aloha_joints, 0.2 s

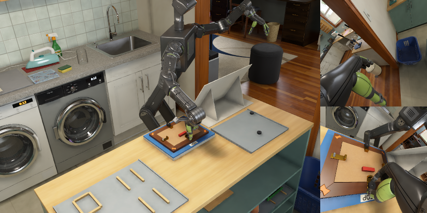R joints 60 80 -76 43 113 -110 -156, 260 -635 62, 0 0 -100, -47 88 0, 10, tips 16 29 124, 15 62 126, 7 45 63, -10 43 56, -22 41 51. L joints 75 56 -36 101 66 -102 29, 508 337 331, 0 0 -100, -100 0 0, 96, tips 15 12 123, 21 -106 124, 4 -106 125, -13 -107 122, -28 -104 102. Torso joints 463. Base. Camera 629 -1969 1061, -32 80 -50, 94 34 -6
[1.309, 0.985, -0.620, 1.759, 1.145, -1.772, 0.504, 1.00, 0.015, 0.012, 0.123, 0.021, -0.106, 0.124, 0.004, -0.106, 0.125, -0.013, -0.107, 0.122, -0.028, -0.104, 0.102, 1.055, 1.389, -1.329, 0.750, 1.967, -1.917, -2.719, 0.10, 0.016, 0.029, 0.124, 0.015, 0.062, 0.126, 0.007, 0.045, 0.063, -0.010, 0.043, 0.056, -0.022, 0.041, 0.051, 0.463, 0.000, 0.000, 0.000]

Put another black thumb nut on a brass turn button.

[1.310, 0.984, -0.620, 1.760, 1.145, -1.772, 0.505, 1.00, 0.015, 0.012, 0.123, 0.021, -0.106, 0.124, 0.004, -0.106, 0.125, -0.013, -0.107, 0.122, -0.028, -0.104, 0.102, 1.047, 1.392, -1.325, 0.746, 1.987, -1.908, -2.693, 0.00, 0.016, 0.042, 0.121, 0.017, 0.051, 0.123, 0.007, 0.045, 0.063, -0.011, 0.042, 0.056, -0.021, 0.041, 0.051, 0.463, 0.000, 0.000, 0.000]
